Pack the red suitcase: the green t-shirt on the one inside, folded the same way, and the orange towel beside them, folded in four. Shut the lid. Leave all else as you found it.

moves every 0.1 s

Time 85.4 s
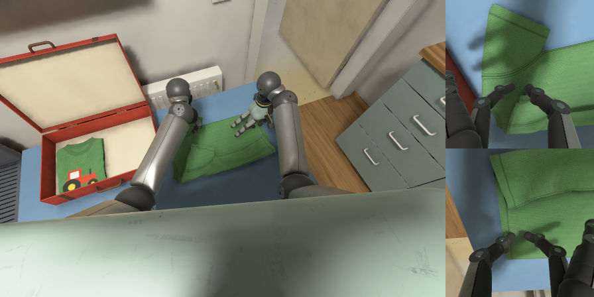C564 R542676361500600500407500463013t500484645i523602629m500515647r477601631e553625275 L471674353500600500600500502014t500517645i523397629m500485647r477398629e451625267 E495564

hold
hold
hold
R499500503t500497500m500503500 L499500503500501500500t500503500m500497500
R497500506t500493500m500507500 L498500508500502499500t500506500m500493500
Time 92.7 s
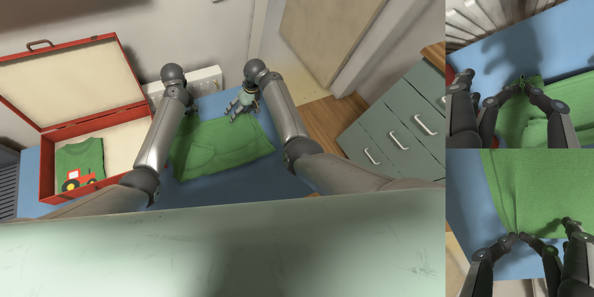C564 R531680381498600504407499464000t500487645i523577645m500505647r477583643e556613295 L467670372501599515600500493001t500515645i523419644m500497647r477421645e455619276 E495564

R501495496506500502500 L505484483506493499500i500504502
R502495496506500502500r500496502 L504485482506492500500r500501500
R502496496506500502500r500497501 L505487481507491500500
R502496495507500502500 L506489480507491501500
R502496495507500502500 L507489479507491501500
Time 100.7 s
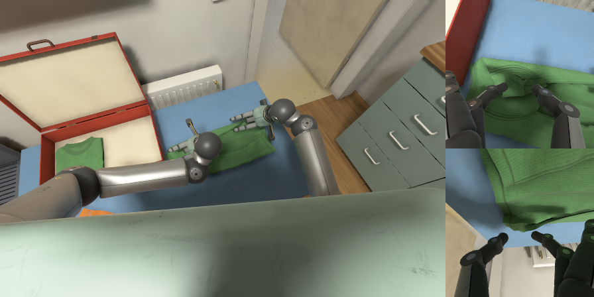C564 R540672368481586548407500464040t500471645i523602629m500528646r477603629e575631256 L480671335476586544588500548040t500530645i523397629m500472646r477397629e419615277 E495564

R497498507492500497500 L496496508494502496500
R496498509492500497500 L496496509494502497500
R495497510492500496500 L496497509495502497500
R494498511493500497500 L495497510495502497500
R495498511493500497500 L495498510495501497500
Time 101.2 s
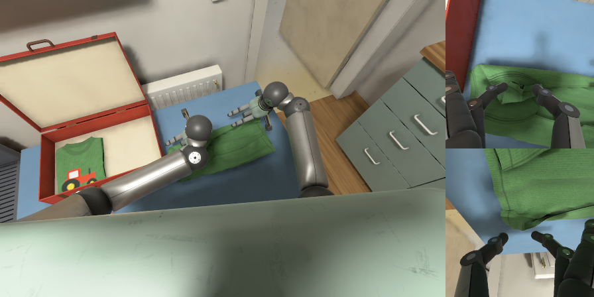C564 R538672373486593535407500464040t500471645i523602629m500528646r477603629e566629268 L478669341483592535590500544040t500530645i523397629m500472646r477397629e425622266 E495564

R496498510494500498500 L495498509496501498500
R496498509495500498500 L496499508497501498500
R497499505 L497499505498501499500
R498498502499500499500 L499499502
L500499500500500500500
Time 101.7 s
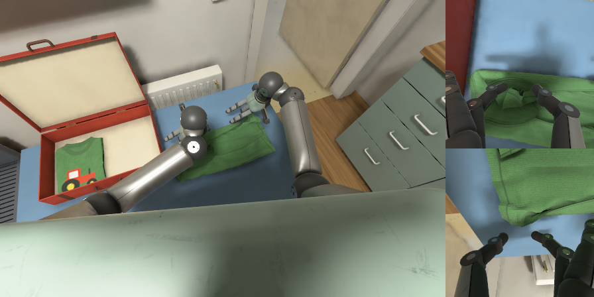C564 R536672376489595529407500464040t500471645i523602629m500528646r477603629e562625276 L476669344485594531590500543040t500530645i523397629m500472646r477397629e430625263 E495564

R500499499
hold
hold
R497500505498500500500t500502500m500499500 L499500501499500499500t500498500m500502500
R494502511497500499500t500506500m500495500 L498501503497500499500t500495500m500505500
R492503515496500498500t500509500m500492500 L498503504496500498500t500491500m500508500
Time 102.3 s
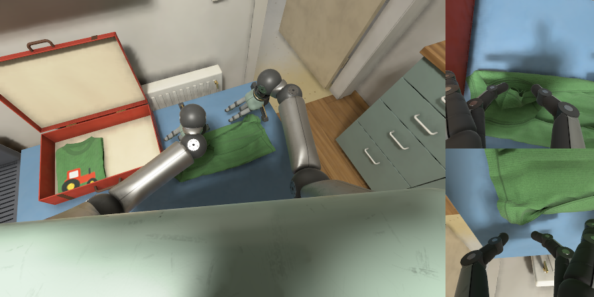C564 R535672379489596527407500464037t500472645i523602629m500527646r477603629e562623280 L476670345486595529590500543037t500528645i523397629m500473646r477397629e432626263 E495564

R493504515495500498500t500511500m500489500 L497504504495500498500t500489500m500510500
R492504514495500498500t500506500m500495500 L497504503495500498500t500498500m500502500
R492505512495500498500t500506500m500495500 L497504502495500498500t500495499i500502501m500508498r500503503
R494506509495500498500t500503499m500497499 L499505501495500497500t500498500i500500499m500502500r500500501
R496506505496500498500t500506498i500497503m500492497r500497503 L499506500496500498500t500495500i500499499m500504500
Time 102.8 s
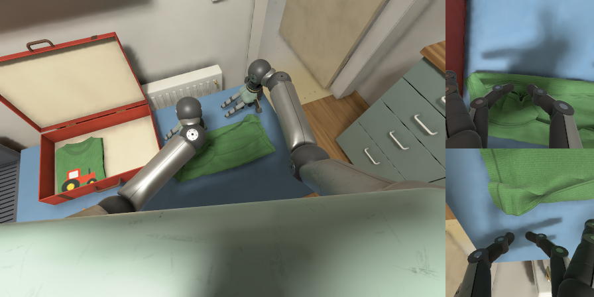C564 R531675386493598518407500464018t500482645i523603629m500517646r477603629e560615293 L475672346490597521590500543021t500521645i523399630m500482646r477398630e439627261 E495564

R497507502497500499500t500501500i500501500m500498500r500500499 L499507499497500498500t500497499i500499500m500503499
R497508501497500499500t500503499i500499501m500497499r500499500 L499507499497500499500t500499500i500499500m500500501
R498509500497500499500t500499501i500501499m500503502r500501499 L500507499498500499500t500499500m500501500
R499508500498500499500m500501501 L499506499498500499500t500496499i500502502m500506498r500500499
R499508500498500499500r500503498 L500506499498500499500t500501500i500501500m500501500r500498498
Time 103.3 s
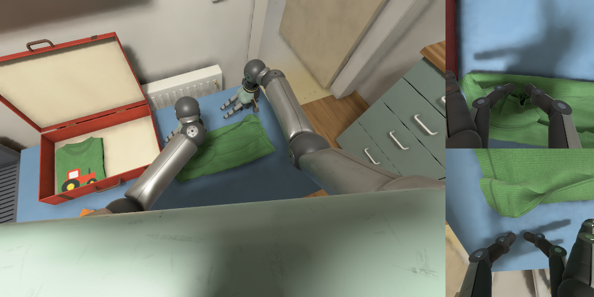C564 R530681387495599511407500464013t500484645i523601630m500515646r477600632e559611298 L475677346493599515590500543013t500517644i523398629m500486646r477400631e444628260 E495564

R500506499r500503497 L500505499498500499500t500497499i500501501m500506498r500499499
R500503499r500502498 Lt500501501i500499499m500497502r500496497
R500501499500500500500 L500500499t500498499i500498498m500503499r500497497
R500499499 Lt500501501i500498498m500497502r500497497
Li500497497
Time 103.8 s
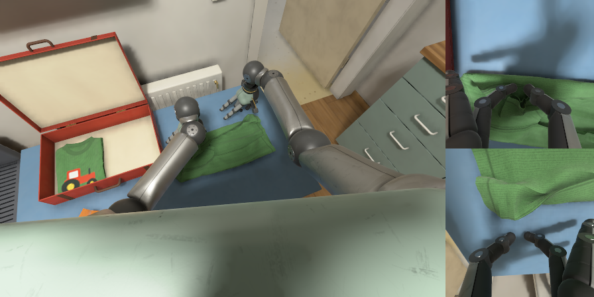C564 R530683388496599510407500464014t500483645i523601630m500515646r477602629e559610299 L475679346494599513590500543010t500516644i523400632m500488646r477399630e446628260 E495564

Lm500497501
hold
R500498498
hold
R499499498
hold
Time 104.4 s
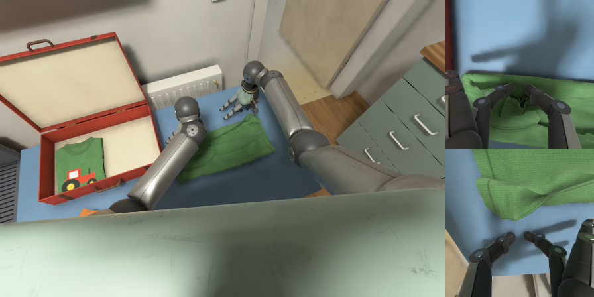C564 R530683387496599510407500464014t500483645i523601630m500515646r477602629e559610299 L475678346494599513590500543014t500517645i523400631m500485647r477398629e446628260 E495564

hold
hold
R501498496 L501499496
R502498494 L502499493
R503499492 L503499491500499500500
R504499491 L503499490
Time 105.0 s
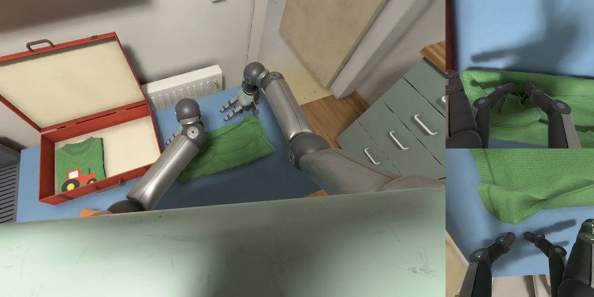C564 R530683386496599510407500464014t500483645i523601630m500515646r477602629e559612297 L476678344494599513590500543014t500517645i523400631m500485647r477398629e445628259 E495564

R504499491 L503499489
R503498491 L503500489
R503498490 L504500488500499500500
R503499490 L504500487
R503498490 L504499487500499500500
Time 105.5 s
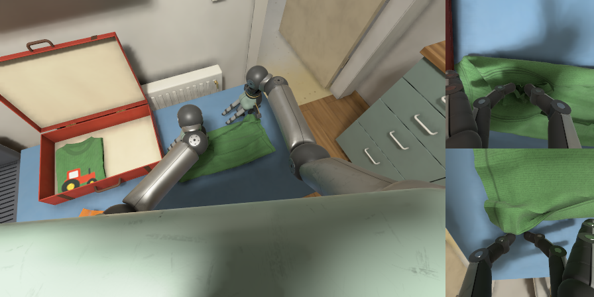C564 R533683381496599510407500464014t500483645i523601630m500515646r477602629e560616292 L478679338494599513589500545014t500517645i523400631m500485647r477398629e442629256 E495564

R503497490 L504500486500499500500
R503497490 L505500485500498500500
R503496490 L504500485
R503496490 L505499485500499500500
R504496489 L505500484500499500500
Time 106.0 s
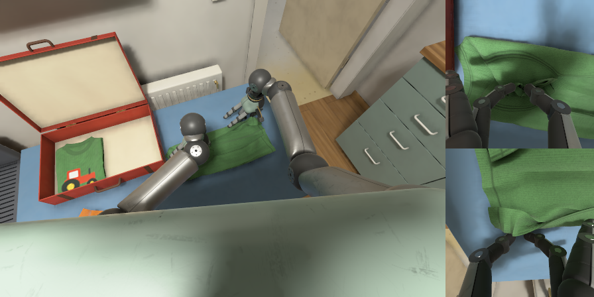C564 R534682376496599510407500464014t500483645i523601630m500515646r477602629e560620287 L480679332494599513588500547014t500517645i523400631m500485647r477398629e437629254 E495564

R504497488 L504501484500498500500
R504498487 L504501484500498500500
R505499487 L505500485500498500500
R505499486 L505500486
R505499487 L504500486500499500500
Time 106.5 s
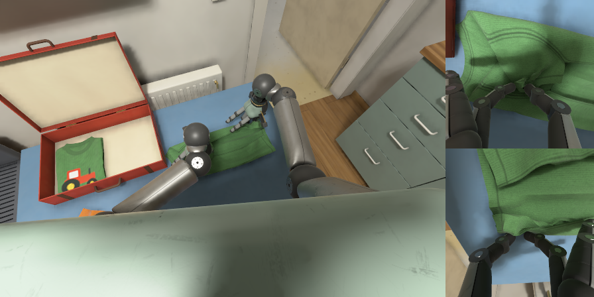C564 R537681370496599510407500464014t500483645i523601630m500515646r477602629e559623280 L483680323493599513587500550014t500517645i523400631m500485647r477398629e433629252 E495564

R505499487 L504501486500498500500
R506500487 L504501486
R505500487 L504499487
R505500487 L503499488500499500500
R504500488 L503500489
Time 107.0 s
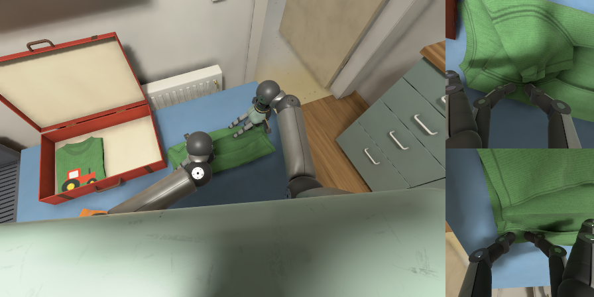C564 R540681363496599510407500464014t500483645i523601630m500515646r477602629e558626274 L485680316493599513586500552014t500517645i523400631m500485647r477398629e430629251 E495564

R504500489 L503500489
R504499491 L503499489
R504497492 L503497490
R503495492 L503496491
R503492493 L503493492
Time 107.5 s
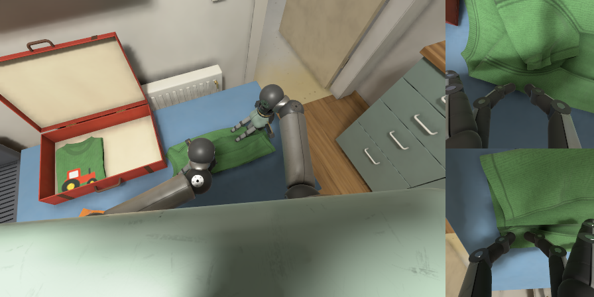C564 R542680358496599510407500464014t500483645i523601630m500515646r477602629e556628269 L487679311493599512585500552014t500517645i523400631m500485647r477398629e427628251 E495564

R503491494 L503491493
R503489495 L503490494
R502489495 L502491493
R502489496 L502490494
R502489496 L502491494
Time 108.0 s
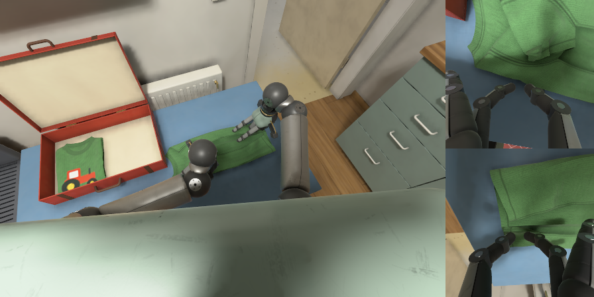C564 R543675356496599510407500464014t500483645i523601630m500515646r477602629e551628267 L488675308493599513585500552014t500517645i523400631m500485647r477398629e423626255 E495564

L502494496
R500497498 L500498499500499500500
R500499499
L500499499
hold
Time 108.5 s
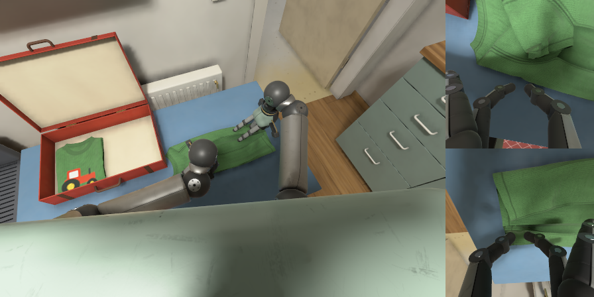C564 R544674355496599510407500464014t500483645i523601630m500515646r477602629e549628266 L488673307493599512585500553014t500517645i523400631m500485647r477398629e423626256 E495564

hold
L500497499
R500500499e508494500 L500493499e502494498
Re513489500 L500488500e502489497
R500500499e515486500 L500485499e502485498
Re516485500 L500483499e502484499
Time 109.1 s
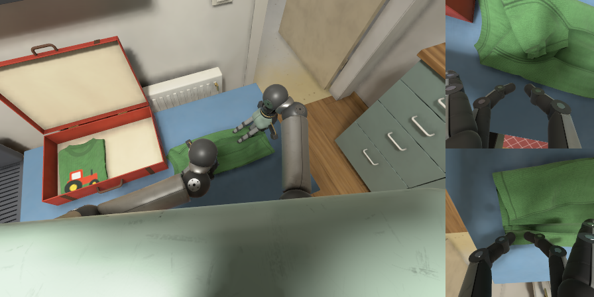C564 R544678355496599510407500464014t500483645i523601630m500515646r477602629e553629266 L488673307493599512585500553014t500517645i523400631m500485647r477398629e423626256 E495564

Re517483500 L500482499e502482499
Re516482501 L500482499e502482499
R501499499e514484502 L500483499e502484500
Re512486502 L500485499e501486500
Re508489501 L500489499e501490500
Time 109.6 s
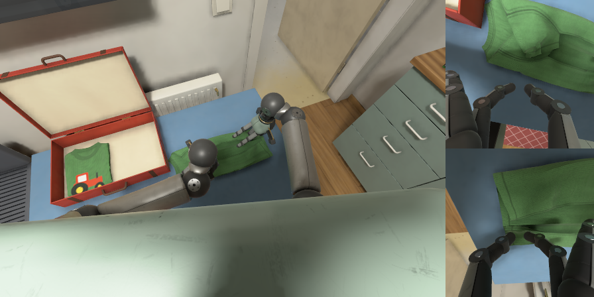C564 R544687356496599510407500464014t500483645i523601630m500515646r477602629e561629266 L488673307493599512585500553014t500517645i523400631m500485647r477398629e423626256 E495564

R500498499 L500493499e501494500
hold
hold
R500499499
hold
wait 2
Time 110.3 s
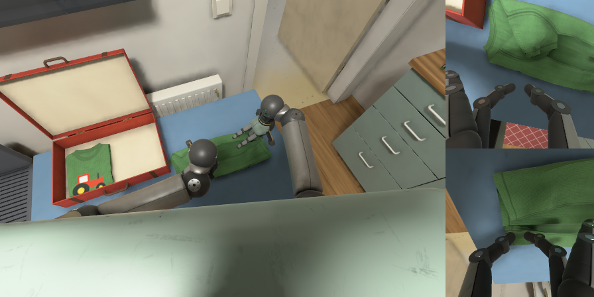C564 R544689355496599510407500464014t500483645i523601630m500515646r477602629e562629266 L488673307493599512585500553014t500517645i523400631m500485647r477398629e423626256 E495564

R502499498 B500500502
R504499498500501500500 B500499505
R506499497500502500500 B500499508
R509499497500502500500 B500499510
R511499496500502500500 B499499513
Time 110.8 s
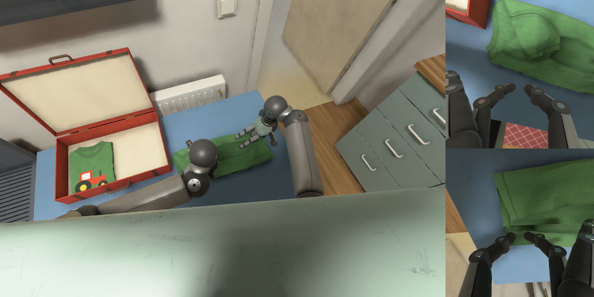C564 R547689354496599510406500466014t500483645i523601630m500515646r477602629e563630265 L488673307493599512585500553014t500517645i523400631m500485647r477398629e423626256 E495564

R512499495500503500500 B499498515
R513499494500504500500 B500498517
R515499493500504500500 B500498519
R516499494500504500500 B499498520
R517499493500504500500 B499497521
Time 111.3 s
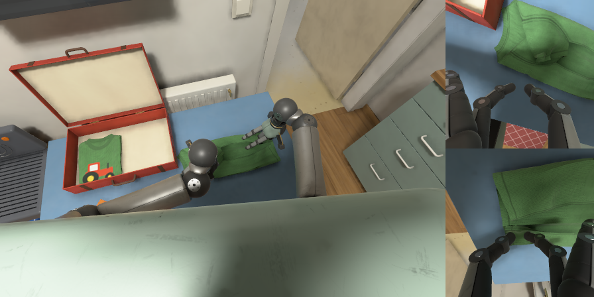C564 R555689352497599510404500473014t500483645i523601630m500515646r477602629e563631261 L488673307493599512585500553014t500517645i523400631m500485647r477398629e423626256 E495564

R517499491500504500500 B500497522
R518499491500504499500 B500497523
R519499492500505499500 B499498523
R518499491500505500500 B499497524
R517499490500504500500 B499497523
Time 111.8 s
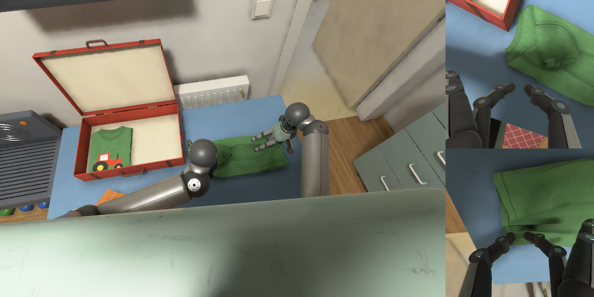C564 R565689347498599510402500481014t500483645i523601630m500515646r477602629e563632257 L488673307493599512585500553014t500517645i523400631m500485647r477398629e423626256 E495564

R517499490500504500500 B500497522
R516499491500504500500 B500498521
R514500491500504500500 B500498520
R512499492500504500500 B499498518
R511498492500503500500 B499498516
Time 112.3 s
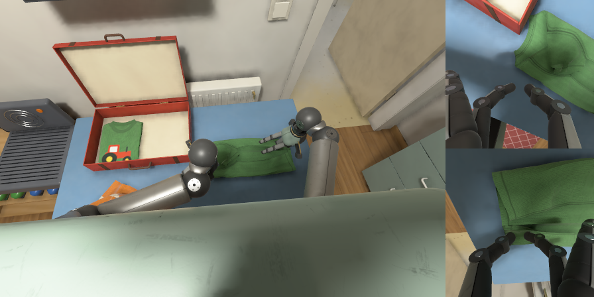C564 R573688343498599511401500488014t500483645i523601630m500515646r477602629e562632253 L488673307493599512585500553014t500517645i523400631m500485647r477398629e423626256 E495564

R510499492500503499500 B499498515
R509500493 B500499512
R507499496500502500500 B500499509
R504499497 B500499507
R502499498 B500499505
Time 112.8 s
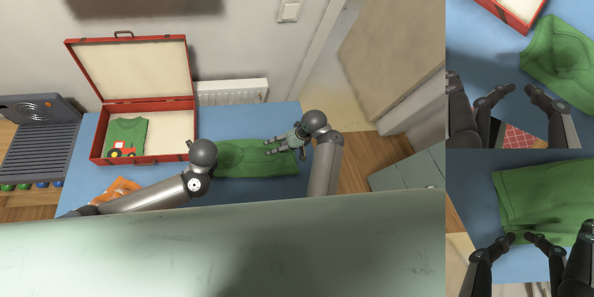C564 R577689341499599510400500492014t500483645i523601630m500515646r477602629e562633252 L488673307493599512585500553014t500517645i523400631m500485647r477398629e423626256 E495564

R501499498
hold
R500499499
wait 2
R500499499500502500500t500498500m500502500 L496499498500504500500
R500498499499504500500t500494500m500506500 L491498498499508500500
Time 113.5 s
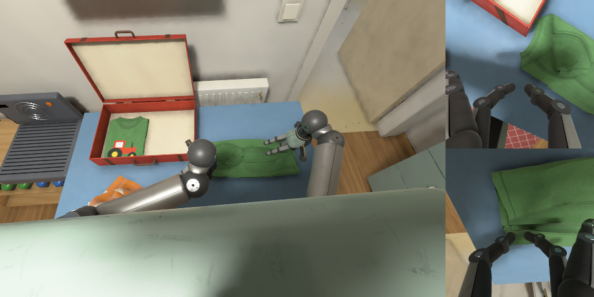C564 R577689340499599510400500493014t500483645i523601630m500515646r477602629e562633252 L488673307493599512586500551014t500517645i523400631m500485647r477398629e422626255 E495564

R500498499499505500500t500491500m500509500 L489498497498510500500
R500498500499506500500t500489500m500511500 L489499497498511500500
R500498499499506500500t500488500m500512500 L488499497499511500500
R501498499499507500500t500489500m500510500 L488498497498512500500
R501498499499507500500 L487498497498513500500
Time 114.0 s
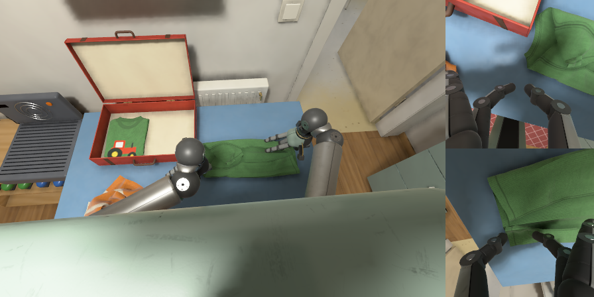C564 R578688340500600508400500505045t500468645i523601630m500531646r477602629e561633252 L481673306496599510596501529014t500517645i523400631m500485647r477398629e419627249 E495564

R501498499499507500500 L487498497498513500500
R500499499498507501500 L487498497498513500500
R500499500498507501500 L487498498498514500500
R500498500499507500500 L487498497498514500500
R501498499499508500500 L486498497498515500500
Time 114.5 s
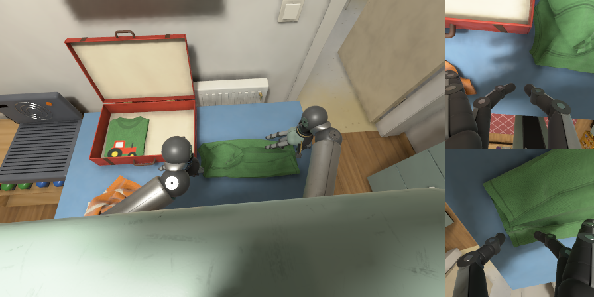C564 R578687341500600505402499519049t500465645i523601630m500532646r477602629e560632253 L474672305498600507600502503014t500517645i523400631m500485647r477398629e418628241 E495564

R501498499498508500500 L486498497498515500500
R501499500498508500500 L486498497498515500500
R501499500499509500500 L486498497498516500500
R501499499499509500500 L485498497497517500500
R501498499498509500500 L486497497497517500500
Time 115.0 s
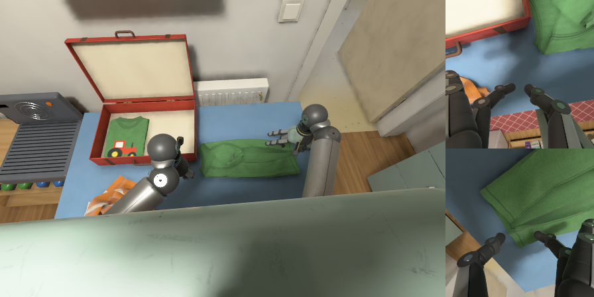C564 R578687341500600502406500535050t500465645i523601630m500533646r477602629e561632254 L466671304500600502596501473014t500517645i523400631m500485647r477398629e418628235 E495564

R501499500498509500500 L486497497498517500500
R501499500498509501500 L486498497498517500500
R502499499498510502500 L485498496499517500500e497499494
R501499499498511502500 L486498496500517500500
R501500500498511502500 L485498496500518500500
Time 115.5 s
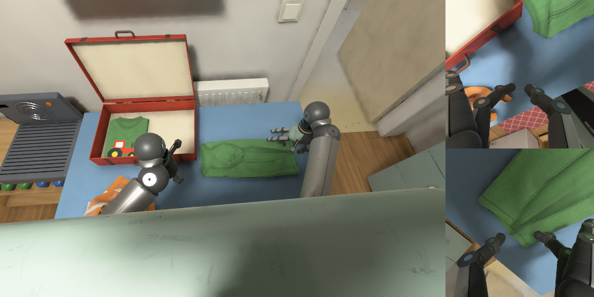C564 R579687341498600498415499552050t500465645i523601630m500533646r477602629e560632257 L458670302500600500583500444014t500517645i523400631m500485647r477398629e417628230 E495564

R502500500498511502500 L485497496500518500500
R502500500498511502500 L485497496500518500500
R502500500497511502500 L485497496500518500500
R502500500497510502500 L486498496500516500500
R501499500499507501500 L492499498500510501500
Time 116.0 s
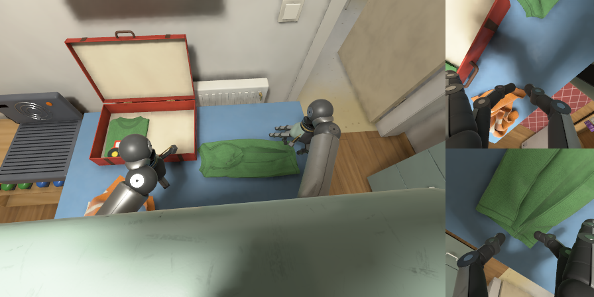C564 R580688341493600494426499568050t500465645i523601630m500533646r477602629e558631260 L451669300500600500561500421014t500517645i523400631m500485647r477398629e417628224 E495564

L497499498
hold
hold
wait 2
L501500500
hold
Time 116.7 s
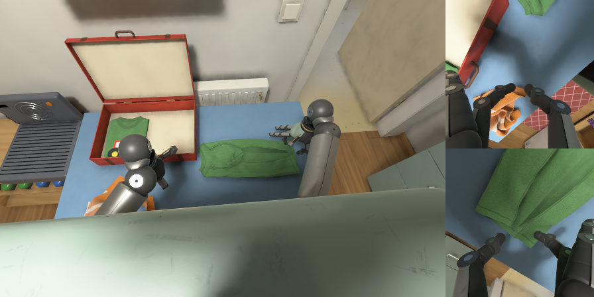C564 R580688341493600495427499569050t500465645i523601630m500533646r477602629e558631260 L450669300500600500560500420014t500517645i523400631m500485647r477398629e416628224 E495564

hold
hold
R501500500499505501500 L495498498500508499500
R502500500498509502500 L489498497500515499500
R502500500498511502500 L487498496500518500500
R501501500498512502500 L488498496500518500500
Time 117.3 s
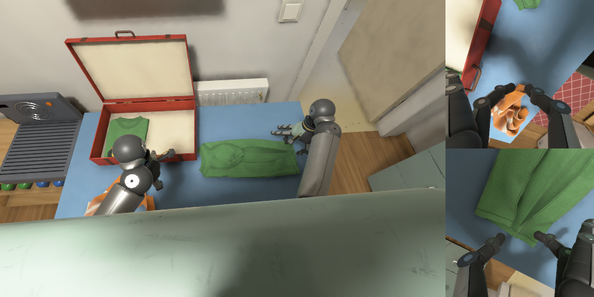C564 R581688341491599494433499575050t500465645i523601630m500533646r477602629e558631261 L448669300501600500548499412014t500517645i523400631m500485647r477398629e417628221 E495564

R501501500497511502500 L489498497500518500500
R501500499497511502500 L491498498500518500500
R502500499498510502500 L493499498500517500500
R501501499499510503500 L494499499501517500500e500500498
R501501499499509503500 L495499499501517500500e500500499
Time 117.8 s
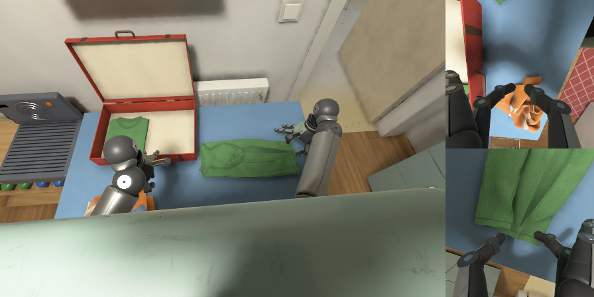C564 R581689341484598492452500588050t500465645i523601630m500533646r477602629e557630264 L442668299501600500513500401014t500517645i523400631m500485647r477398629e419628218 E495564

R501500500500508502500 L495500499500516500500e503500498
R501500500500507502500 L496500498500516500500e505501497
R501501499500507502500 L496500498500516501500e504501497
R500502499500507502500 L496499499500515501500e504501498
R500501499500507502500 L497499499500515500500e504501499
